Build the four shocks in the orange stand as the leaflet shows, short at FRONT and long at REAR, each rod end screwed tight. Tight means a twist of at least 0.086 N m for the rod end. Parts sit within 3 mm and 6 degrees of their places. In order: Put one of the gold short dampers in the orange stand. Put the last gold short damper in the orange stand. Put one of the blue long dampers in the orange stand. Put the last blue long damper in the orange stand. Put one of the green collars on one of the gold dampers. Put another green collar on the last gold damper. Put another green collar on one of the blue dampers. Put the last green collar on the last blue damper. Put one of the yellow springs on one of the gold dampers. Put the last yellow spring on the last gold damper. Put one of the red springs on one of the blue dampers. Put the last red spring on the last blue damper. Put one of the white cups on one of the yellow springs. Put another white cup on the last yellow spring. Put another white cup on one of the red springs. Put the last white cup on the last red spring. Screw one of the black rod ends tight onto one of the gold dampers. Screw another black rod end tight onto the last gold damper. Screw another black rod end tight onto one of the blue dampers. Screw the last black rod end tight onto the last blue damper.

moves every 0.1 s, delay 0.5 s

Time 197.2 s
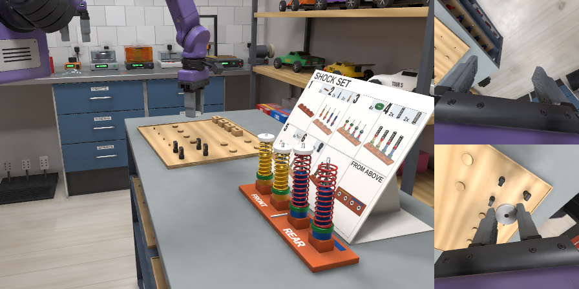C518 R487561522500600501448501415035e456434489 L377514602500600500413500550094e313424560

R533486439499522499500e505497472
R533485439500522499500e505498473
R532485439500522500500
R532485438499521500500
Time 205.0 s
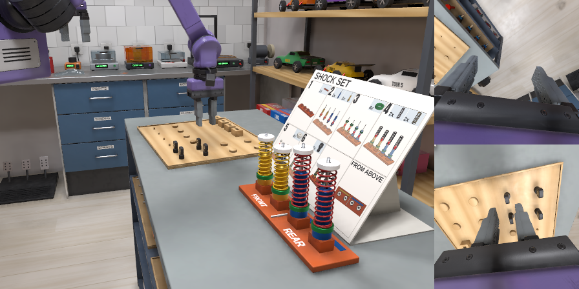C518 R492573525500600500408500462030e451446508 L377514603500600500413500550094e313424560

hold
R500506500
R499512500
R498520500
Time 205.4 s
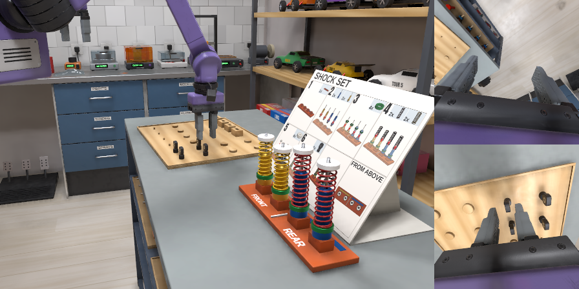C518 R492578525500600500408500462030e453451510 L377514602500600500413500550094e313424560

R498524500
R499522500
R500516500
R500509500
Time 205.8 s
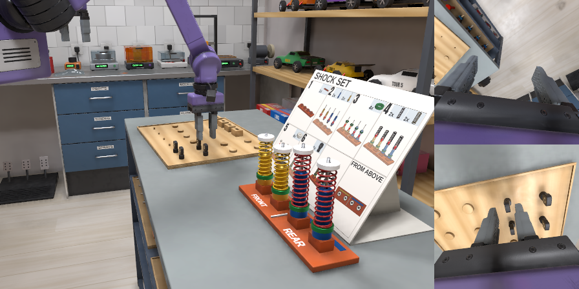C518 R492580525500600500408500462030e454452510 L377514602500600500413500550094e313424560

hold
hold
hold
R500499500500500500470
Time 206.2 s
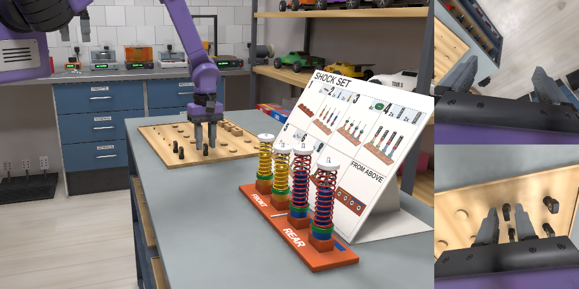C518 R492588525500600500408500462030e457457511 L377514602500600500413500550094e313424560

hold
hold
hold
hold
hold
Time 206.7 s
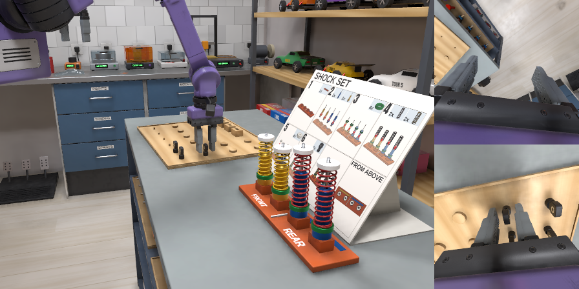C518 R492588525500600500408500462030e457458511 L377514602500600500413500550094e313424560

hold
hold
hold
hold
R500492500
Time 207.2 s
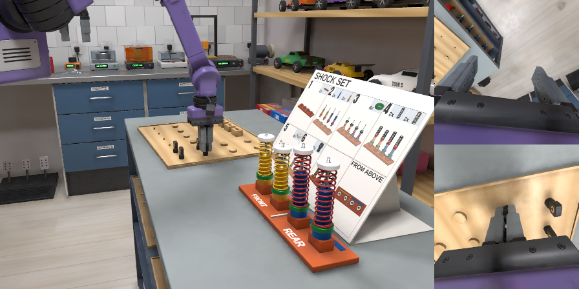C518 R492588525500600500408500462008e457458511 L377514602500600500413500550094e313424560

R500482499
R501470498
R502462494500499500500e486471492
R509458482500496500500e492468483
R517459467500493500500e499469474
R524464455500491501500e508472466
R528468448500490501500
